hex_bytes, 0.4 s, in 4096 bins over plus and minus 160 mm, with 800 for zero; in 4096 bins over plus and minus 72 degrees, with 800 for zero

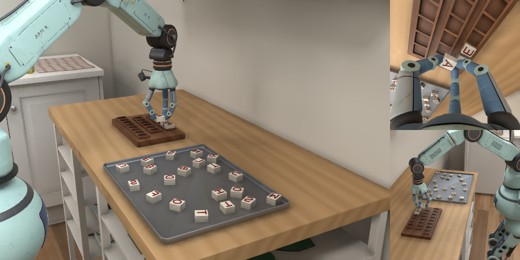R -105 420 1351, -1 100 -1, 91 1 42, 21, tips 0 -34 147, 9 6 147, -10 5 147. Base. Camera 1377, 0 33 94, 100 1 0

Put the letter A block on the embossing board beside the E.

A9D9448698048007C7F3B800800800800800800800800800800800800
